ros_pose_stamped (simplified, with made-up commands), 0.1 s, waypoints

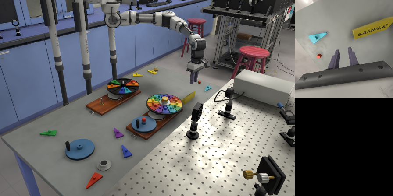R 830 -49 70, 0 0 -100, -30 -95 0, 26. Base. Camera 1123 -1282 693, -37 77 -52, 89 45 2
pose: {position: {x: 0.8302, y: -0.0490, z: 0.0698}, orientation: {x: 0.988, y: -0.154, z: -0.001, w: 0.001}}
gripper: {position: 0.0261}
base: {forward: 0.0000, left: 0.0000, turn_left: 0.000}

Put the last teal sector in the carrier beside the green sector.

pose: {position: {x: 0.8872, y: 0.0040, z: 0.0624}, orientation: {x: 0.975, y: -0.223, z: 0.000, w: 0.000}}
base: {forward: 0.0002, left: 0.0005, turn_left: 0.000}
